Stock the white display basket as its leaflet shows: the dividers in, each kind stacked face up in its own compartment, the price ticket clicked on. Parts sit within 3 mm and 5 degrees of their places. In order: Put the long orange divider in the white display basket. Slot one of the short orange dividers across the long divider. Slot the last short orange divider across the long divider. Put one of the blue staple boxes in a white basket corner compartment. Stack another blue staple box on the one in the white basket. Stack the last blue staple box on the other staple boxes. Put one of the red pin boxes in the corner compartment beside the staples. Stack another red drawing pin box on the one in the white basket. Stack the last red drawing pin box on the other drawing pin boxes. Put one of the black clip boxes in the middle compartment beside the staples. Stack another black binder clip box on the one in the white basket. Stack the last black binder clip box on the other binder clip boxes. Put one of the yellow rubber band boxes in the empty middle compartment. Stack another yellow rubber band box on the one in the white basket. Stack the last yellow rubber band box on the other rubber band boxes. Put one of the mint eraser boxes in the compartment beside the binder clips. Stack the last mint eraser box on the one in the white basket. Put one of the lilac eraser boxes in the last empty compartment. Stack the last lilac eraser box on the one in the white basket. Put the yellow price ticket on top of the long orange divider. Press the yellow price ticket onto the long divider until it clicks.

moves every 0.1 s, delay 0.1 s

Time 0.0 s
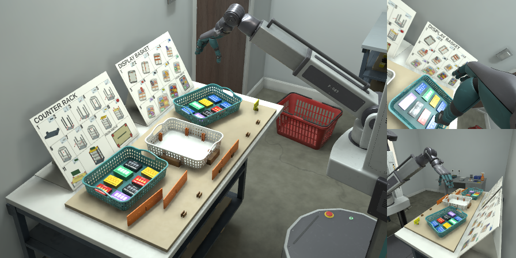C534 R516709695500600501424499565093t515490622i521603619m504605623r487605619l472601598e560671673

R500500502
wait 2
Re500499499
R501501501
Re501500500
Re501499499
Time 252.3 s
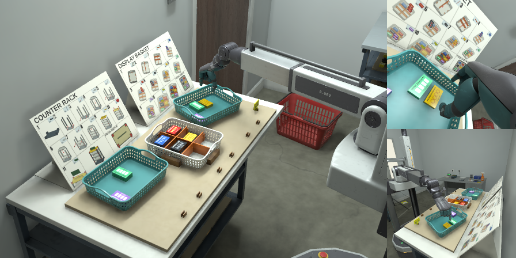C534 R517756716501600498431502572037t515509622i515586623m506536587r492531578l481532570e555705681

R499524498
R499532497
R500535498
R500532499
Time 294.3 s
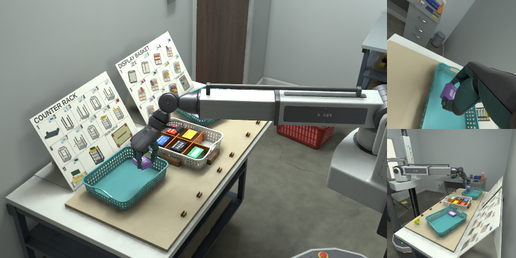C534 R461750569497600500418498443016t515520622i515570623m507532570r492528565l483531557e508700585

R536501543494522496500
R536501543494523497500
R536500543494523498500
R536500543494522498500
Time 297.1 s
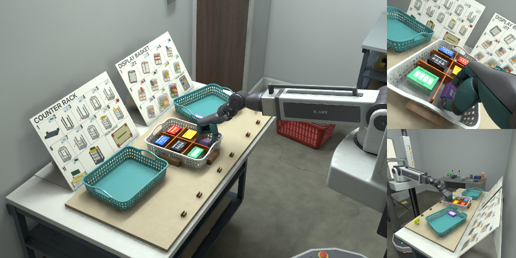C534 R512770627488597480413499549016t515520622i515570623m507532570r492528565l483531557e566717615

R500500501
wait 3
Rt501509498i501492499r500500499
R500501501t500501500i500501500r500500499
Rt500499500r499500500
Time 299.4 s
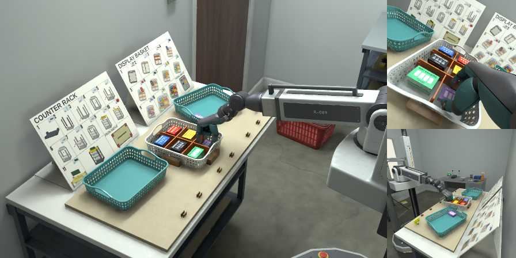C534 R513770627488597480413499549021t515519622i515576623m507534581r492530574l482531565e566718615

hold
R500501501i500502500
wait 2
R500494501
R501486501i499503501
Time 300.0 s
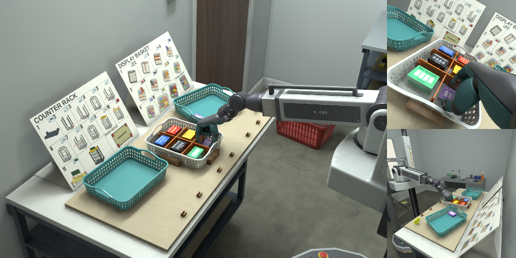C534 R513770627488597480413499549021t515519622i515576622m507534581r492530574l482531566e566718615

R501475501
R500466503500498500500i500499500m500500501
R500468512501492500500m500501503r499501502l500501502
R499475524503484500500i500498500r499501503
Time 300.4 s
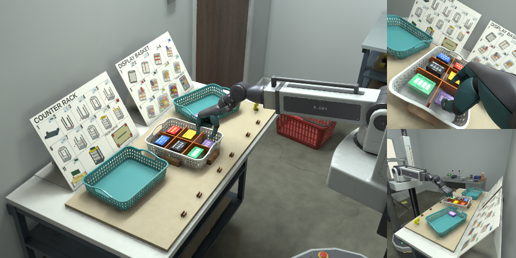C534 R513760627488597480412499548022t515519622i515579623m507534581r492530574l482531566e567709615

R498486537505473500500i500499500m500501503l500501502
R498495548506464501500m499501503r500501502l500501502
R499500554506461502500l500501502
R499501555507460503500m500501502r500500501l500501502
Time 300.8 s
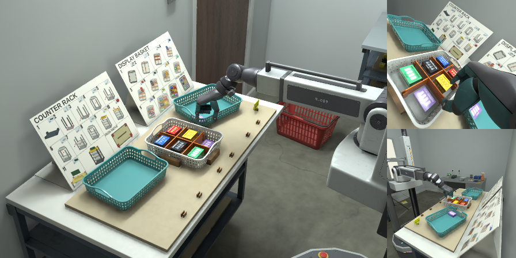C534 R513753644496599485400496504022t515519622i515576623m506535585r491531577l482532568e563704635

R499502554507460504500
R499503553505462505500m500501501
R500504546504468505500l500500501
R500506537503474504500
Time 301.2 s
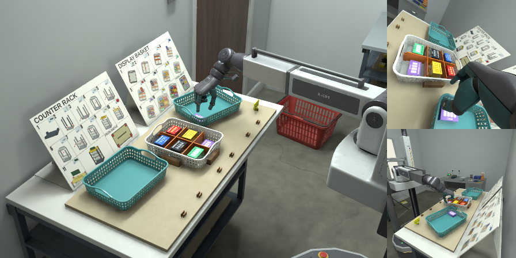C534 R513754667496600492414492449022t515519622i515576623m506536587r491531578l482533569e555705667

R500505525502482502500
R500504515501489501500
hold
R500501502500499500500
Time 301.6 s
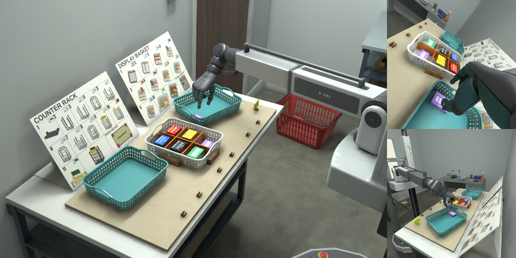C534 R513756677494600493430491430022t515519622i515576623m506536587r491531578l482533570e549707683

hold
hold
hold
R500505501t500501500i500499500
R500510501t500506499i500494500m500499498r500500498l501500500
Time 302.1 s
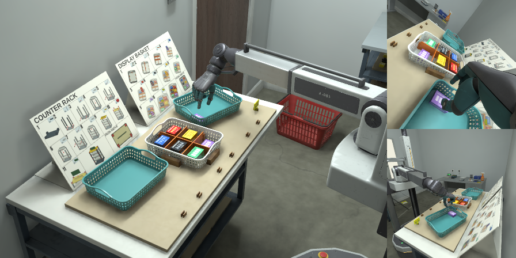C534 R513757677494600494430491429022t515519622i515576623m506536587r491531578l482533570e549707684

R500518501t500501500i500499500m500501500r500500499l501500501
R500525500t500504500i500496500m500501500
R500527500t500499500i500502500m500500501l500500501
R500525500i500501500
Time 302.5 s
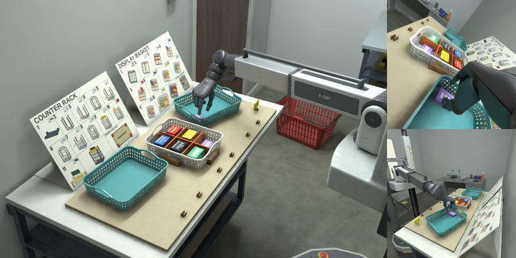C534 R513764677494600493430491429018t515522622i515573623m506537586r491531578l482532570e549714684

R500518500
R500510500
R500505501
hold
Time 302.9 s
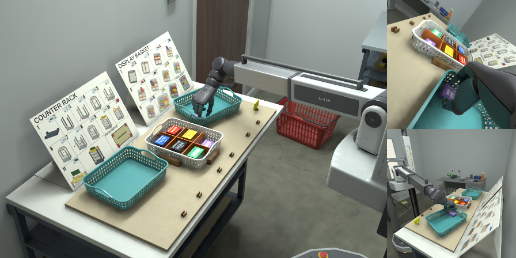C534 R513772676494600493430491429019t515521622i515574623m506536587r491531578l482532570e549721684

hold
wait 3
R500501500
R500503500
R500505501
